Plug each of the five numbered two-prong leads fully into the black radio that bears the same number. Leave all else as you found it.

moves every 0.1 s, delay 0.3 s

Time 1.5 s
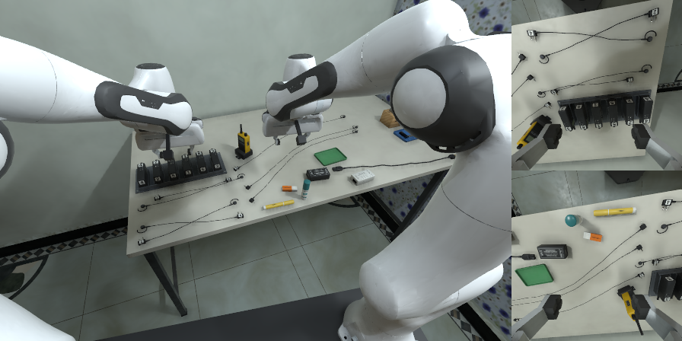C543 R528633430500600500402500481080e568535328 L431633410500600500402500481080e407537302

hold
R500500500500486500500
R500500500500464500500
R500500500500451500500
R500500500500447500500
R500500500500447500500
R500500500500448500500
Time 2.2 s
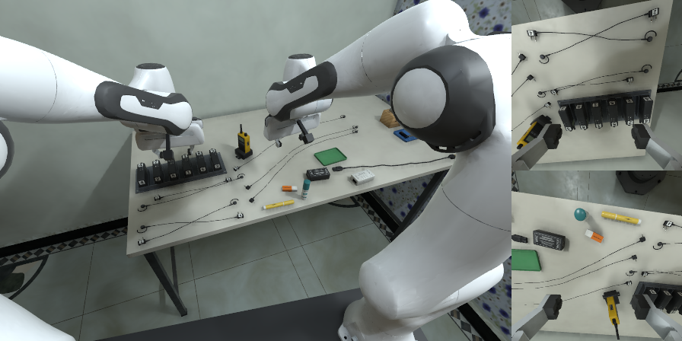C543 R528633430500600500415500447080e568535328 L432633410500600500402500481080e407537302

R500500500500448500500
R500500500500448500500
R500500500500448500500
R500500500500448500500
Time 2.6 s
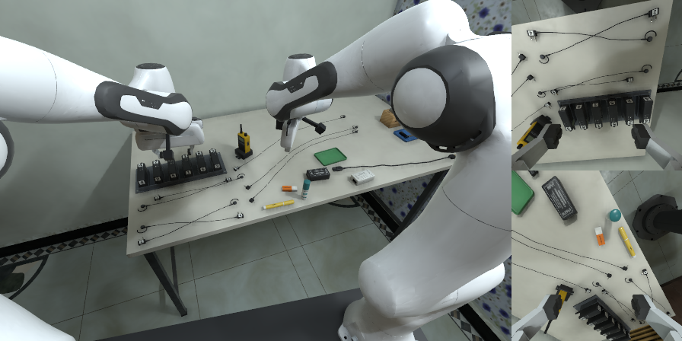C543 R528633430500600500482500402080e568535328 L431633410500600500402500481080e407537302

R500500500500448500500
R500500500500449500460 L500500500500500500460
R495504501500460501460 L500500498501502501460
R485509503501478501460 L500501495503505502460
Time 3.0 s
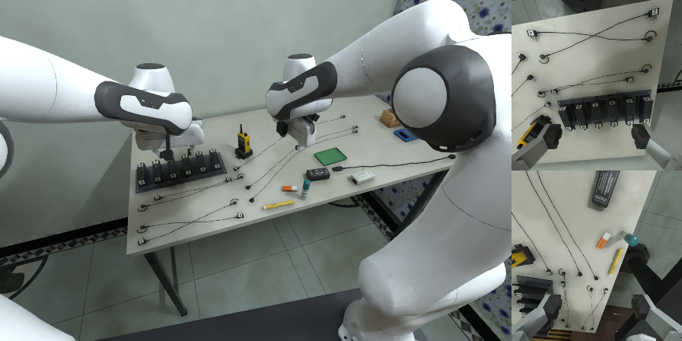C543 R528633430500600500560500420080e568535328 L431633410500600500402500481080e407537302

R473516506502488500500 L501502492505508503500
R463522508502487500460 L501503489507511504460
R458527509503484501476 L501504487508513505472
R457528509503483501500 L500504487508514506500
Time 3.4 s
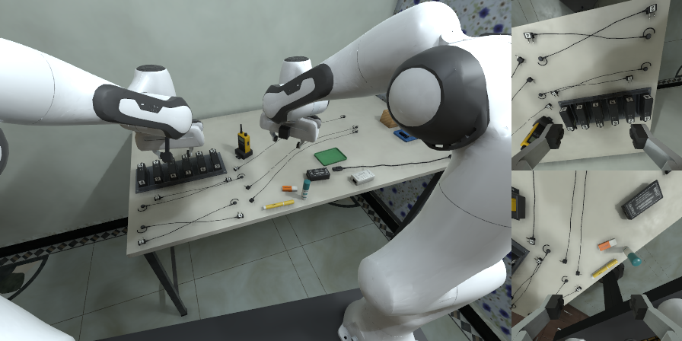C543 R523636431499600501591501459065e568535330 L431633409498600503401499486065e407537300

R457528509503483501500 L501503487507514507500
R458528509503484501500 L500503487507513507500
R458529509504484500500 L501503486507513508500
R458529509504483500500 L500503487507513508500
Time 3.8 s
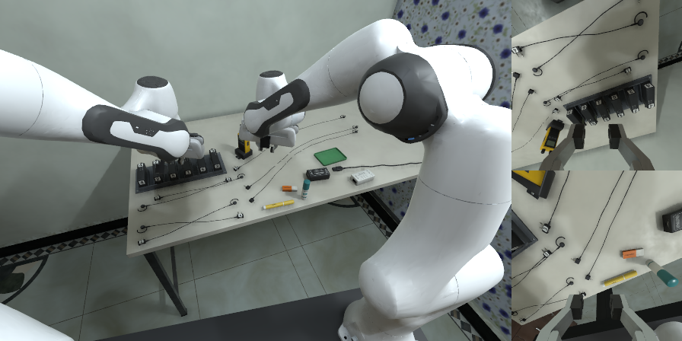C543 R505648435498600504599502483030e562541341 L432635403492598516401491506026e406534293

R459531509503483500500 L501504487506513508500
R460532509504484501500 L500504487506513509500
R460534508504484501500 L500503487506513509500
R462535508504483500500 L500503487506512509500
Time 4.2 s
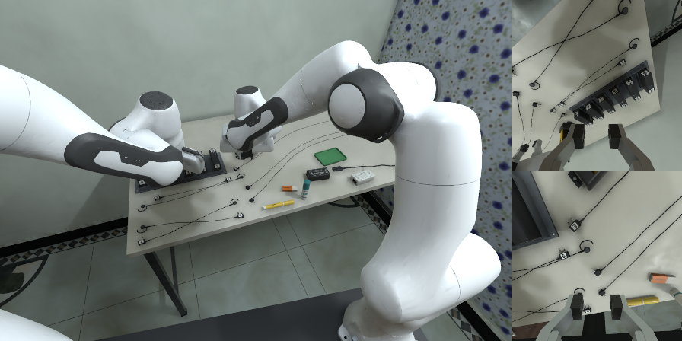C543 R487660438497600507600502509030e554551352 L432636397484595528406477524026e406533287

R471532507504485500500 L500503487505512510500
R482528504503489500500 L501504487505512510500
R492517502502494500500 L501503489504510509500
R496507501 L499502492503507507500
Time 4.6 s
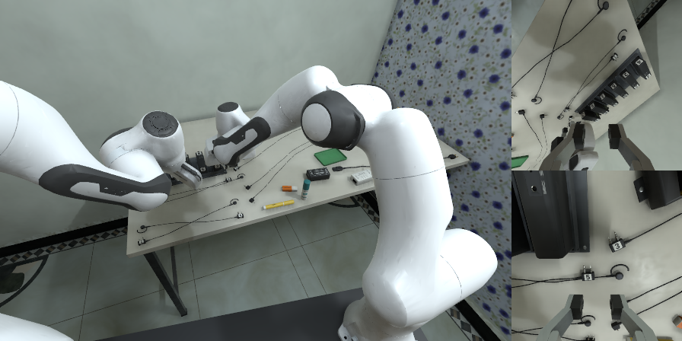C543 R471673441495599510595501531030e545565362 L432637392478589539415463537026e405531282

L500500495502505504500
R501500500
hold
hold
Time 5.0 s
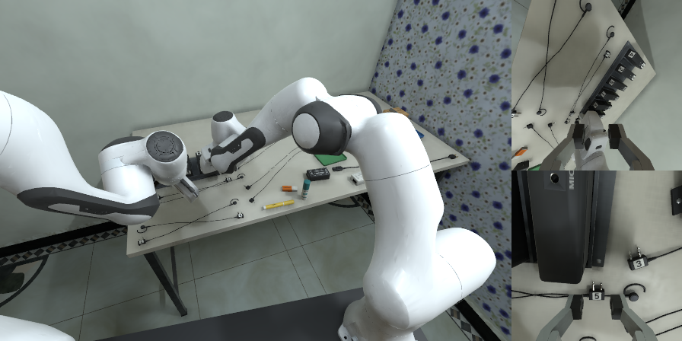C543 R466682442495599512591500542030e542572365 L432639387473583549428448547026e405531278

R500500500
R500505499
R501510499
R501514499
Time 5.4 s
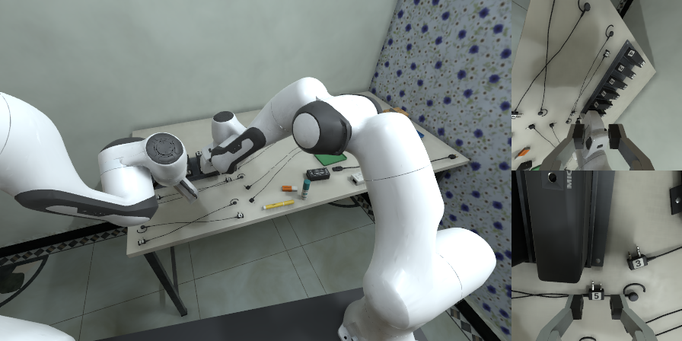C543 R466682442495599513591500542030e542572365 L433639387473583550429448548026e405531277

R501514500
R500512499
R500508501
R500504501
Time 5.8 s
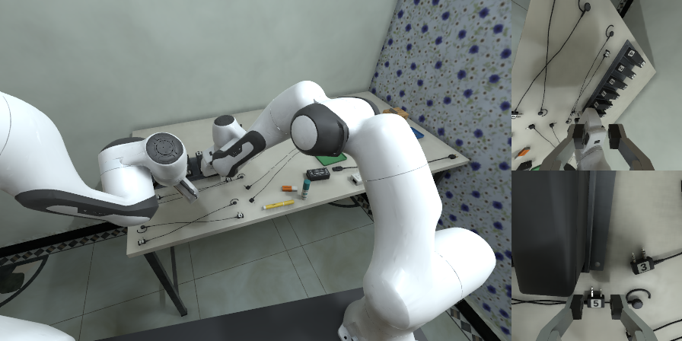C543 R467686442495599512591500541030e541574366 L433639387473583550429448548026e405531278

R500502500
hold
R500499500500499500470
R500500500
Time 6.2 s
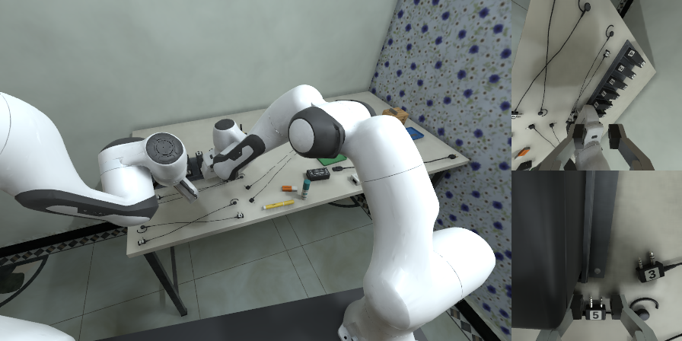C543 R467689442495599512591500541030e541576367 L433639387473583550429448548026e405531277

R500501500
hold
hold
hold
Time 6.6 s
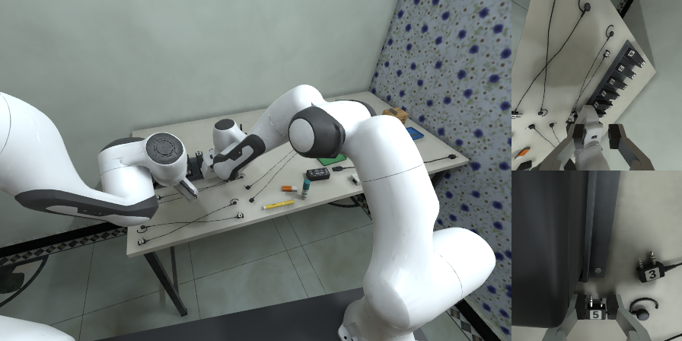C543 R467689442494599512591500542015e541576367 L433639387473583550429448548026e405531277

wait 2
R500490499497501500500 L504500498501502503500
R499477497493503499500 L509500496502505506500
R497461492488504498500e504485493 L515499494504509510500
R493455484484504496500 L518498493504511512500
R489453475483505496500 L520499492504511513500
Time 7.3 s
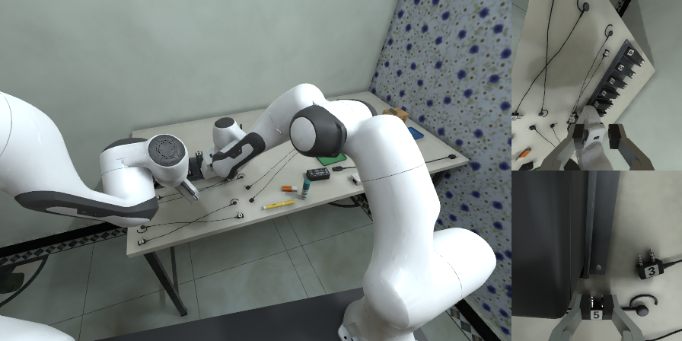C543 R467687441495599509591501541014e541576367 L434639386472581551432446549026e406531277

R487458468483505495500 L520500493504511514500
R484464463483504495500 L520501493504510514500
R482470459483504495500 L521502495504510514500
R481475456483504494500 L519505499504509515500
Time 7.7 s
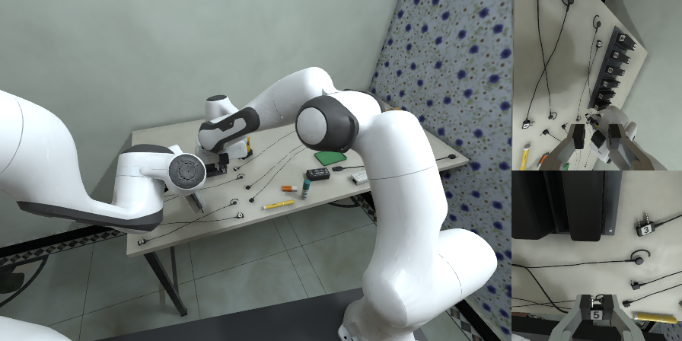C543 R463668433500599488594505533014e543569364 L442638383466572561452432555026e407531277

R479478454483504494500 L515508504503508515500
R479483452483504494500 L508508506503507512500
R480487453483504494500 L502506507502505508500
R483492461486503495500 L499503504501503504500
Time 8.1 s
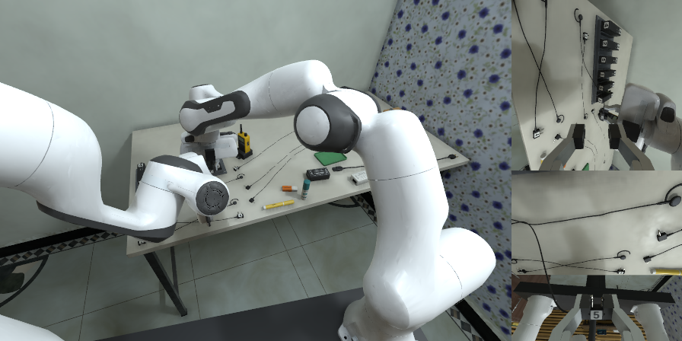C543 R456655415506593464597504526014e540567361 L450640382461560570477420556026e411532280

R488495472490502496500
R494497485
L500500500
R500500500499500500500
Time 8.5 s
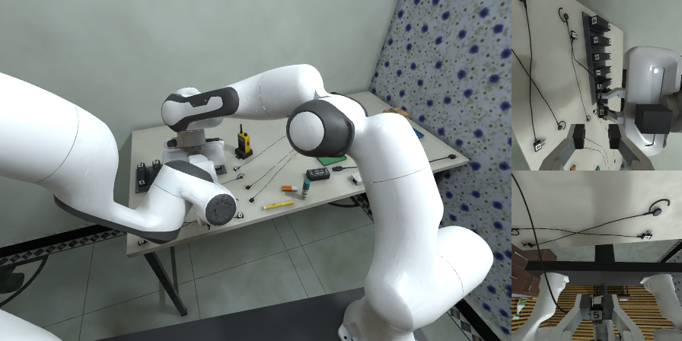C543 R449651398510584446598501520014e536570360 L451642384459554574489417555026e413533286

R500500500
hold
hold
L498502504
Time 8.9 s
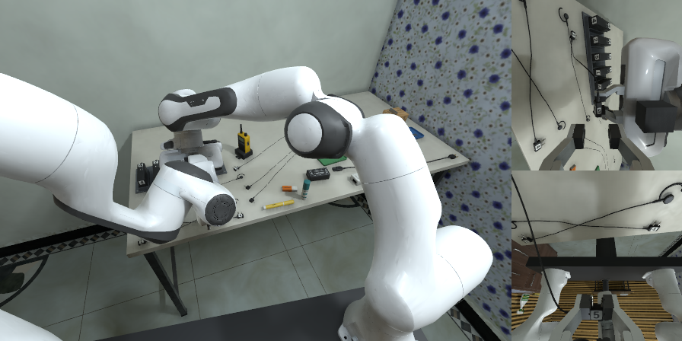C543 R447650394511581442598500519014e535571360 L451642385460554574489417555026e413533286

L495506510
L494508513
L494508513
L495506510
L496506508500500499474
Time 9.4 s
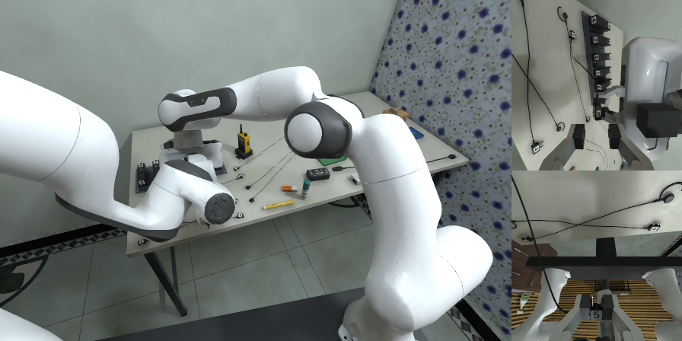C543 R447650394511581442598500519014e535571360 L450643387459554574489417555026e413534288

L498504504
L499505500
L500504498
hold
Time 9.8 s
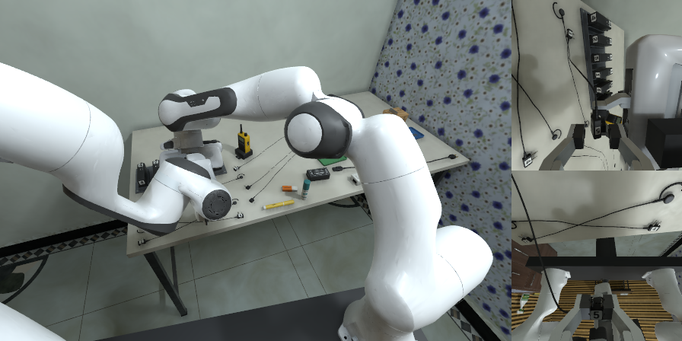C543 R447650394512581442598500519014e535571360 L448646391460554574489417555026e413535293

L500501499
hold
hold
hold
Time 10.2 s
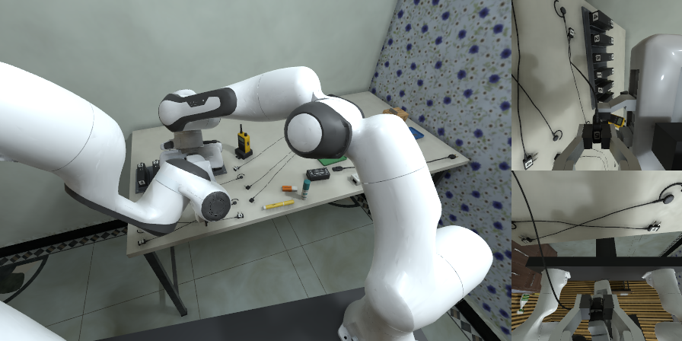C543 R447650394512581442598500519014e535571360 L448648391460554574489417555009e413535294

R500499500500500500517
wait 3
L499499499
R500498502503498502500 L492496493499498496500
R499496503506496505500 L482492486498496492500
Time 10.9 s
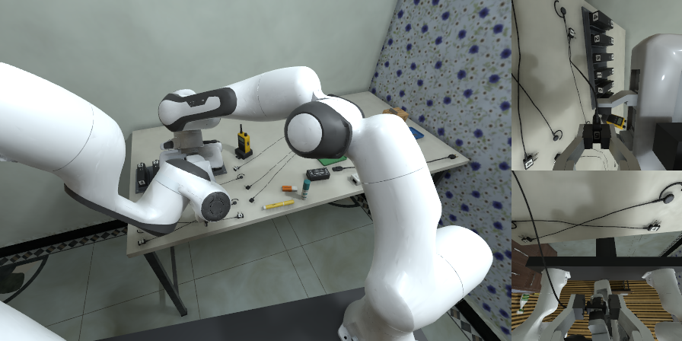C543 R447650394511581442598500520031e535571360 L448648391460554574489417555008e413535294

R499492504509494507500 L471488479496494489500
R500491505512491508500 L462486477495491487500
R500489503513491509500 L457486480495490485500
R501490499514491508500 L454486485494490485500
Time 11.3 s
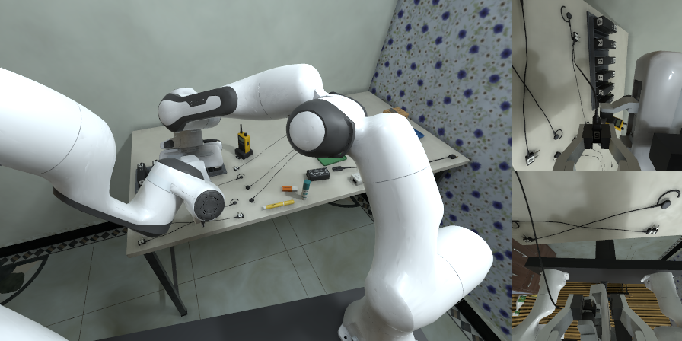C543 R447649395510584446597503522031e536569359 L444646388461558572482419556008e411533288

R504492496514490507500 L452488491493489486500
R503493492514490507500 L451489497494488486500
R503495491514490506500 L451491505494488487500
R504498491513490505500 L452492512494488488500
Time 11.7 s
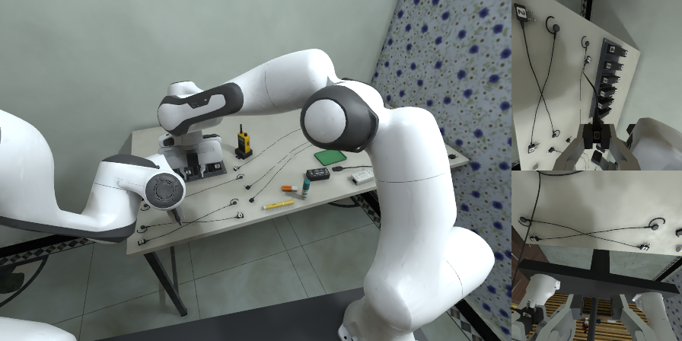C543 R447645396506592461593509535031e541559353 L429641380465569564461428557008e405530270

R504498491513489505500 L455494518494487488500
R504498490514489505500 L457497523494486489500
R503499489515490504500 L460500529494486490500
R503500490515490503500 L464502533494487490500
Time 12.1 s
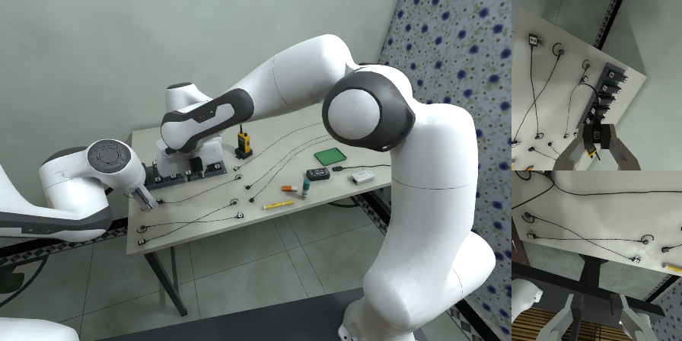C543 R449643392500599484584509553031e546549344 L405636380472583549435446554008e400530265

R503500491514490503500 L469505537493486490500
R503500490514489502500 L474507541493486491500
R504501490515489501500 L480510544493486493500
R504501490515490501500 L485512545492485493500
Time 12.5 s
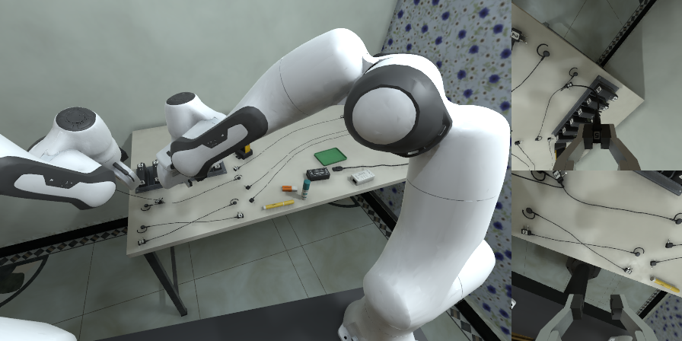C543 R450642388494600506574500568031e549542335 L387636392479591535417465543008e397531276

R503500490514490501500 L493515546492485493500
R503501490515490500500 L499518546492486493500
R503501490515490499500 L507521544491486494500
R503501490515491499500 L515522542491486494500
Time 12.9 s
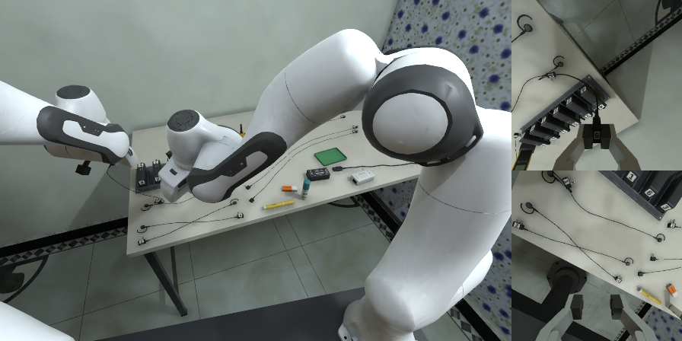C543 R452642384489596526562486577031e552538328 L377640411486597520405481527008e399536298

R504501491515491498500 L523524539491485495500
R503501490515491497500 L527524534491485496500
R503501490515491496500 L534525529490486496500
R503501490516492496500 L537524524490486496500
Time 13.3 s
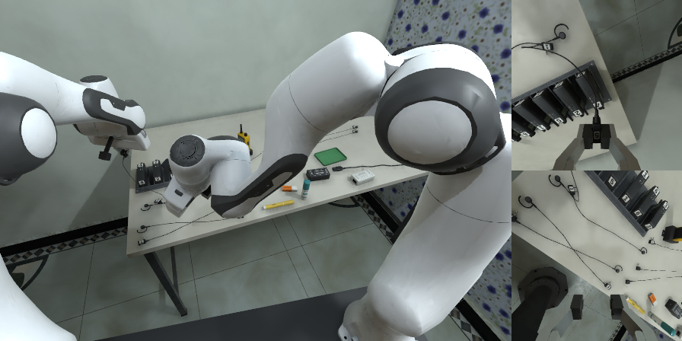C543 R453642380485589543551470580031e553537323 L378647428493600505401493509008e401549321

R503501490516492496500 L540524519490486496500
R503501490515493496500 L540522515490487497500
R503501492512495496500 L533518509492490498500
R501501494508496497500 L523513505494493498500
